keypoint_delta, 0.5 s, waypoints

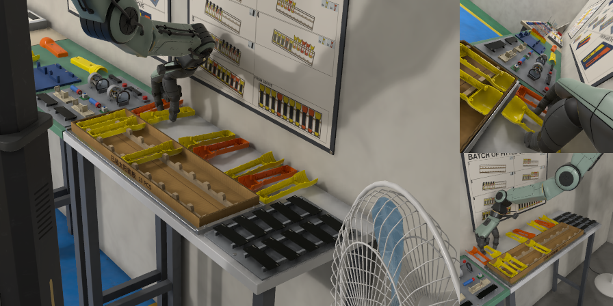R -149 849 1873, 1 100 0, -57 0 82, 23, tips 19 27 149, 20 86 150, 8 52 90, -13 49 80. Base. Camera 870, 1 46 89, 100 -2 0

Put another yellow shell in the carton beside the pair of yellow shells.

R500500500488500517511500483t501509498i501490498m500500498r500500498 B500500500
